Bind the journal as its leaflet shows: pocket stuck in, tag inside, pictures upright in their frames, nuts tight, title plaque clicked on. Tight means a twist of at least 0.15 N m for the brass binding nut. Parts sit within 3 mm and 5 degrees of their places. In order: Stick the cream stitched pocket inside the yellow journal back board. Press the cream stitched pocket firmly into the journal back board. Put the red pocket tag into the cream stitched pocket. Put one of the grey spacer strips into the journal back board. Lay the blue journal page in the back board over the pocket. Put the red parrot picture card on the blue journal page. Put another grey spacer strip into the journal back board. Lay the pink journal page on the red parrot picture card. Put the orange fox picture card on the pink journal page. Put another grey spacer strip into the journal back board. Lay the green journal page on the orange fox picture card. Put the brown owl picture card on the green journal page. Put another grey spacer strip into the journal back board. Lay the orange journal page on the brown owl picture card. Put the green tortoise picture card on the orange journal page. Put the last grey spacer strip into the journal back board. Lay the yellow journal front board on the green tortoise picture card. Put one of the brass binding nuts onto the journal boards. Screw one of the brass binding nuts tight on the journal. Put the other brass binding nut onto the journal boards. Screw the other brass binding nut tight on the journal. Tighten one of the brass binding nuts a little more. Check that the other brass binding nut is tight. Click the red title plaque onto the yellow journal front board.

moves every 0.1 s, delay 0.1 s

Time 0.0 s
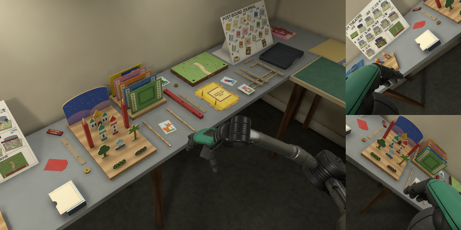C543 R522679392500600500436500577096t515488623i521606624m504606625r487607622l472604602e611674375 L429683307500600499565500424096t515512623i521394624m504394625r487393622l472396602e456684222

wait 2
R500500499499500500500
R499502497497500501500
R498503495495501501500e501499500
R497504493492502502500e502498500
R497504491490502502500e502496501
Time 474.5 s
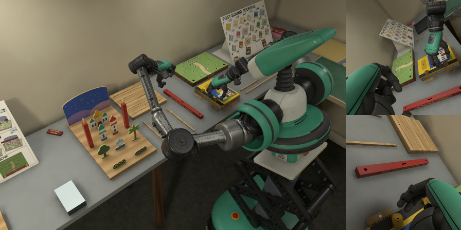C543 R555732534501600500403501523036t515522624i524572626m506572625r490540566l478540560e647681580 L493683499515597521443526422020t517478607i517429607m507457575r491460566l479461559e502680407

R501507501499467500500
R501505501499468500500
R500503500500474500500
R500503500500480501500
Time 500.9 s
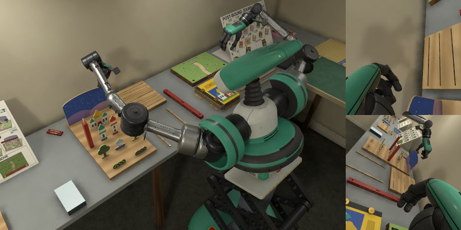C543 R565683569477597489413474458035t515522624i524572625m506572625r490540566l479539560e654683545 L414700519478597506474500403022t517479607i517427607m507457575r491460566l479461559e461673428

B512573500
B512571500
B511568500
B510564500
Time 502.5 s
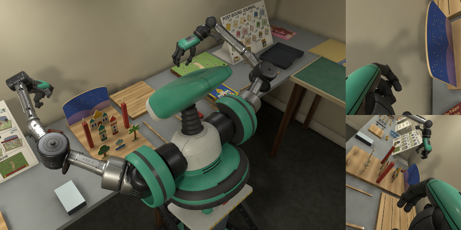C543 R510683536477597489413474458035t515522624i524572625m506572625r490540566l479539560e598683511 L358700486478597506474500403022t517479607i517427607m507457575r491460566l479461559e404673395

hold
hold
L500497500
L499495499
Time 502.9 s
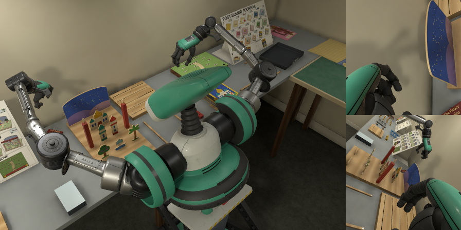C543 R510683536477597489413474458035t515522624i524572625m506572625r490540566l479539560e598683511 L358700486478597506474500403022t517479607i517427607m507457575r491460566l479461559e404673395

L497492496501498501500
L494492493502496502500
L491503489504493503500
L490520488504492503500
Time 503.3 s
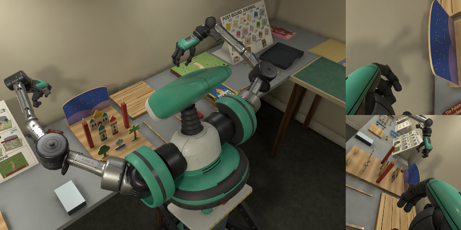C543 R510683536477597489413474458035t515522624i524572625m506572625r490540566l479539560e598683511 L356698485477597507476501403022t517479607i517427607m507457575r491460566l479461559e404672393

L493540492
L498551498500500500500
L503558503498503498500e497519498
L506557506497505498500e498517505
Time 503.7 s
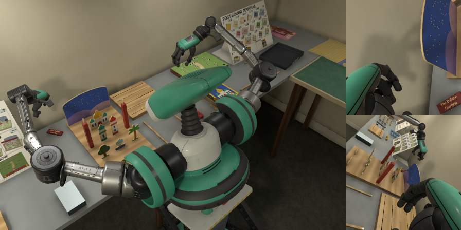C543 R510683535477597489413474458035t515522624i524572625m506572625r490540566l479539560e598683511 L354711482474596508483504402022t517479607i517427607m507457575r491460566l479461559e402679385

L507550506497505498500e499516508
L506541504497504498500e500515507
L503525503499503499500
L502513502
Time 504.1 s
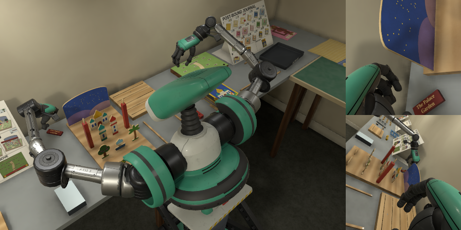C543 R510683536477597489413474458035t515522624i524572625m506572625r490540566l479539560e598683511 L356732484478597506477500403022t517479607i517427607m507457575r491460566l479461559e401685387

L501504500
L500500500500500500500
hold
hold
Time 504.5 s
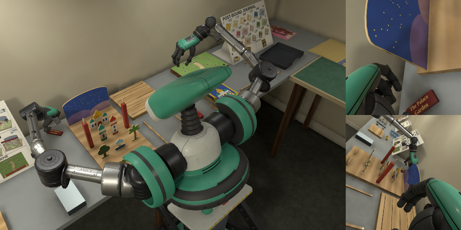C543 R510683535477597489413474458035t515522624i524572625m506572625r490540566l479539560e598683511 L356736484478597506475500403022t517479607i517427607m507457575r491460566l479461559e401687388

hold
hold
L499506499
L499514499
L498523499
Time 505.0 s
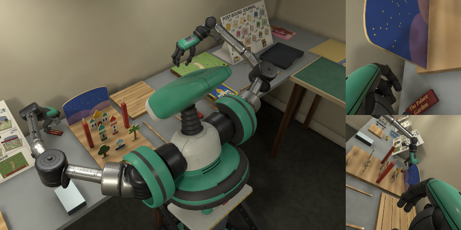C543 R510683535477597489413474458035t515522624i524572625m506572625r490540566l479539560e598683511 L356737485478597506475500403022t517479607i517427607m507457575r491460566l479461559e401687388

L498527500
L499524500
L500518500
L500511500
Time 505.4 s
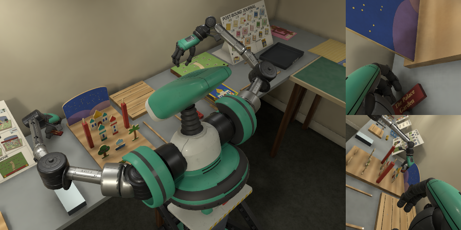C543 R509683536477597489413474458035t515522624i524572625m506572625r490540566l479539560e598683511 L355747484478597506475500403022t517479607i517427607m507457575r491460566l479461559e401691389

L501506500
L501503500
Li499500501
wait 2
L500503499t500494500i500505501
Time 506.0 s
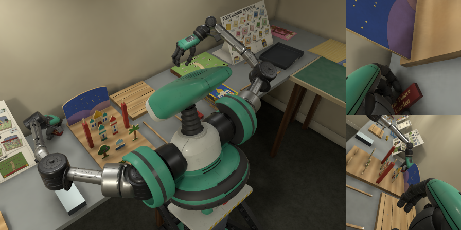C543 R510683535477597489413474458035t515522624i524572625m506572625r490540566l479539560e598683511 L356749485478597506475501403021t517479606i517428607m507457575r491460566l479461559e401693389

L500504499t501489500i501510501
Lt501489500i501511501
Lt500492500i501511501
Lt500503500i500500499
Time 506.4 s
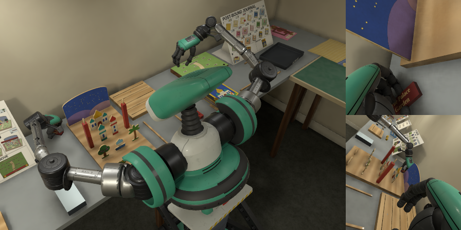C543 R510683535477597489413474458035t515522624i524572625m506572625r490540566l479539560e598683511 L356748485478597507475501403010t517471607i518435608m507457575r491460566l479461559e401693389

L499505498t500502498i501502498m500500498r499500499l500499499
Lt500499497i501505497m500500497r500500497l501500497
Lm500500497r500500497l501500497
Lt501495499i501506499m500500497r500500497l501499497
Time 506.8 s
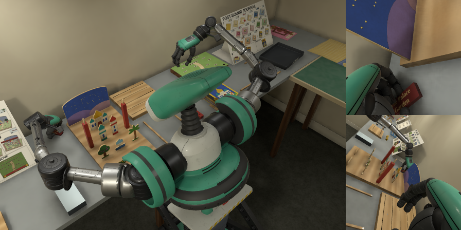C543 R510683536477597489413474458035t515522624i524572625m506572625r490540566l479539560e598683511 L356749485478597506475501403011t517472605i518436606m507457572r490460564l479461557e401693389

Li501507499m500500497r500500497l501500497
Lt501495498m500500497r500500497l500500498
Lm500500497r500500497l500500498
Li501508498m500500497r500499497l500500498
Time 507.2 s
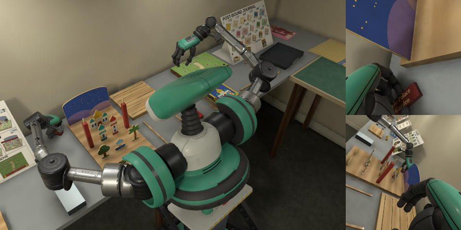C543 R510683535477597489413474458035t515522624i524572625m506572625r490540566l479539560e598683511 L356749485478597506475501403010t518471606i518436607m507457569r490460560l479461554e401693389

hold
Lm500500497l500499498
Lr499499499
L499502499
